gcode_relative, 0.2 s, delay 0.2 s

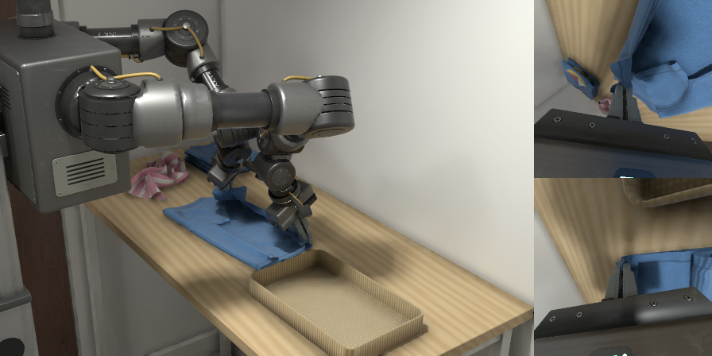R 564 -146 37, 44 4 -90, -90 -8 -44, 4. L 513 101 84, 28 58 -77, -88 -17 -45, 4. Base. Camera -408 -1358 867, 53 74 -41, 81 -58 0

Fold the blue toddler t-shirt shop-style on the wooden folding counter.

T1 G91 G1 X-3.3 Y-1.2 Z-1.2 A0.5 B-2.2 C0.0 S0.0
T2 G91 G1 X-11.5 Y0.2 Z-7.0 A-2.9 B-3.5 C3.2 S5.8
